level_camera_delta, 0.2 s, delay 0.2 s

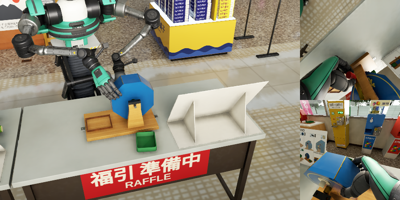R -163 749 1174, 55 82 14, 24 1 -97, 76, tips 15 3 124, 21 93 125, 4 94 125, -12 94 121, -28 91 109. L -133 872 1342, 25 0 -97, -5 -100 -1, 14, tips 16 -31 125, 21 -61 126, 4 -58 125, -13 -53 122, -27 -55 109. Base. Camera 951, -1 57 82, 100 1 0

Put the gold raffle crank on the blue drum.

R500500500500500500484t501523500i500487501m500494500r500497500l500498501 L501501497500500501487t502483495i499513496m500505498r500499500l500500500 B500500500
